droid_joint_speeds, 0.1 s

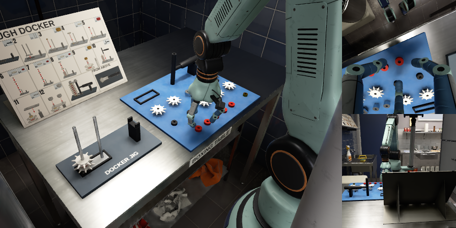R joints 22 6 134 5 33 -58, 295 -126 64, 0 0 -100, 85 52 0, 59, tips 0 -37 147, 33 19 146, -32 19 146. Torso joints 283. Base. Camera -13 423 598, 47 -60 -65, -76 -64 4

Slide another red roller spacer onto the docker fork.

[-0.02, 0.08, 0.01, 0.01, -0.09, 0.00, 0.61, 0.000, 0.029, 0.001, -0.012, -0.010, 0.000, 0.022, -0.015, 0.001, 0.000, 0.000, 0.000, 0.00]
